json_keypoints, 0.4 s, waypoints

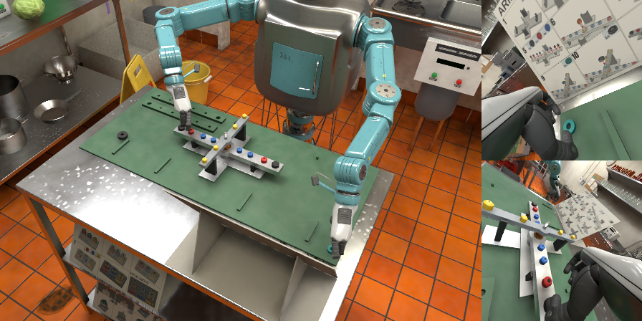R 553 -209 94, 2 0 -100, 70 71 1, 30, tips 16 16 107, 16 78 108, 6 43 73. L 719 387 27, 0 0 -100, -92 -38 0, 22, tips 17 -21 106, 17 -72 107, 6 -44 75. Base. Camera 1410 473 978, -63 -34 -70, -49 87 1
{"right": {"points": [551.3, -209.9, 213.6, 535.7, -227.0, 93.3, 570.6, -191.8, 93.9], "thumb": [16.1, 16.1, 106.8], "index": [16.2, 78.0, 108.0], "middle": [6.3, 43.4, 73.4]}, "left": {"points": [719.3, 387.5, 147.2, 699.4, 379.4, 27.2, 738.4, 395.6, 27.1], "thumb": [16.9, -20.7, 106.0], "index": [16.7, -72.5, 107.1], "middle": [6.2, -43.5, 74.6]}, "base": [0.0, 0.0, 0.000]}

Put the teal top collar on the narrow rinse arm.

{"right": {"points": [596.8, -315.8, 191.7, 574.3, -325.9, 71.6, 620.6, -306.4, 71.8], "thumb": [16.5, 15.5, 106.5], "index": [16.2, 78.2, 108.1], "middle": [6.5, 43.2, 73.5]}, "left": {"points": [719.2, 387.3, 147.4, 699.2, 379.2, 27.4, 738.2, 395.3, 27.3], "thumb": [17.0, -20.6, 106.0], "index": [16.4, -71.8, 107.1], "middle": [6.2, -43.5, 74.7]}}
